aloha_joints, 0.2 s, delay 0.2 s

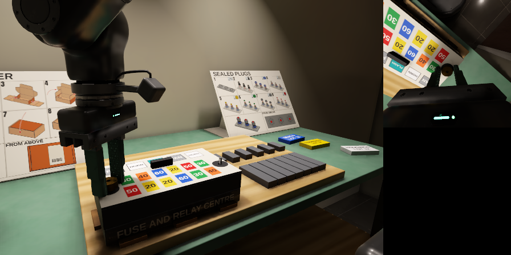R joints -53 43 87 0 50 -168, 413 361 102, 0 0 -100, -66 76 0, 33. Torso joints 466. Camera 71 415 270, 83 -50 -25, -51 -86 0
[-0.926, 0.748, 1.520, -0.002, 0.874, -2.929, 0.30, 0.466]

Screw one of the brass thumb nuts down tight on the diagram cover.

[-0.927, 0.748, 1.519, -0.002, 0.876, -2.929, 0.00, 0.466]
